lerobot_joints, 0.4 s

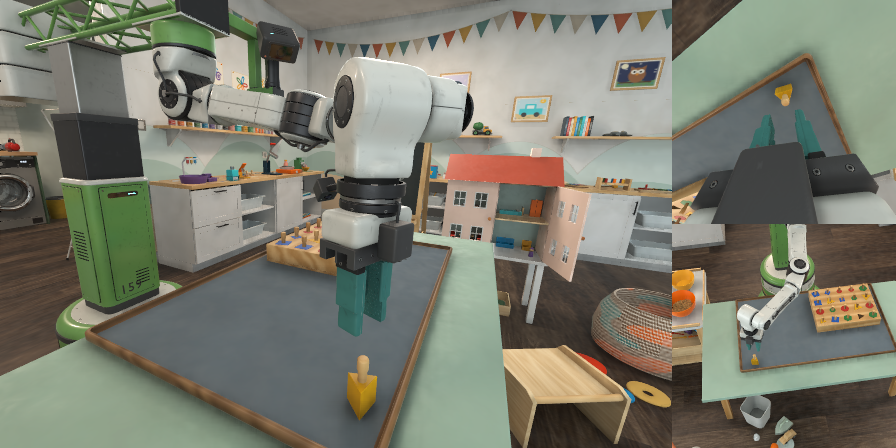R joints 0 80 80 44 -76 -90 -23, 917 -278 868, -1 0 -100, -33 -94 0, 32. Torso joints 364. Base. Camera 1018 -572 1050, -41 88 -24, 90 43 3
{"j1.pos": -0.4, "j2.pos": 79.6, "j3.pos": 79.9, "j4.pos": 44.1, "j5.pos": -75.9, "j6.pos": -89.9, "j7.pos": -23.3, "grip.pos": 34, "t1.pos": 364.2, "forward.pos": 0.0, "left.pos": 0.0, "turn_left.pos": 0.0}

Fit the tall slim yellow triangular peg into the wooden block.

{"j1.pos": 1.2, "j2.pos": 79.0, "j3.pos": 79.7, "j4.pos": 40.9, "j5.pos": -75.2, "j6.pos": -88.3, "j7.pos": -20.5, "grip.pos": 34, "t1.pos": 364.2, "forward.pos": 0.1, "left.pos": 0.0, "turn_left.pos": 0.0}
